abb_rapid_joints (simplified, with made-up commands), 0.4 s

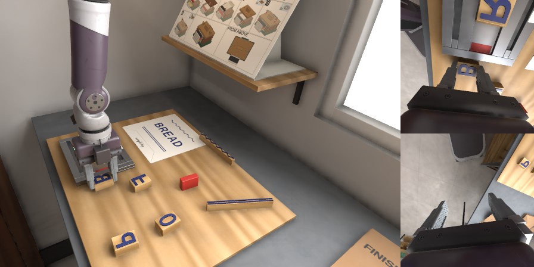R joints -26 29 8 125 0 19 26, 346 -51 286, 0 0 -100, 0 100 0, 94. L joints 58 33 88 68 1 -7 -91, 166 359 35, -1 -1 -100, 54 84 -1, 45. Torso joints 886. Base. Camera 569 -28 514, -31 78 -54, 91 40 6
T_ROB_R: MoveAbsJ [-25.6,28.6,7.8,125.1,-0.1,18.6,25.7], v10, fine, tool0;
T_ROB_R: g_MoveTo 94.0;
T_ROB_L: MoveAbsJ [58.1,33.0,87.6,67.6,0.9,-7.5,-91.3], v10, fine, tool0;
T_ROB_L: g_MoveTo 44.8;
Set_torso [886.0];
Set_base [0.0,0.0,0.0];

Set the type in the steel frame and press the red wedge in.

T_ROB_R: MoveAbsJ [-25.6,28.5,8.5,124.7,-0.1,18.3,25.7], v10, fine, tool0;
T_ROB_L: MoveAbsJ [60.3,26.5,84.1,77.5,0.9,-7.4,-93.6], v100, fine, tool0;
T_ROB_L: g_MoveTo 32.8;
Set_torso [887.6];
